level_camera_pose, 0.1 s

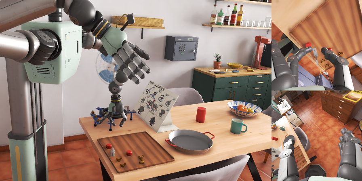R 32 148 759, 80 60 1, -13 19 -97, 126, tips 0 -75 145, 23 74 147, 0 74 147, -23 74 147. L -72 640 1381, 9 99 6, 96 -7 -25, 24, tips 0 22 145, 23 -103 129, 0 -20 147, -23 -102 129. Base. Camera 789, 2 29 96, 100 -6 0
R508537440580560501487519403126t500500500i500500500m500500500r500500500 L482660595509599506596493475024t500500500i500500500m500500500r500500500 B500500500

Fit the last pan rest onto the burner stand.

L481663582506600504599495486024
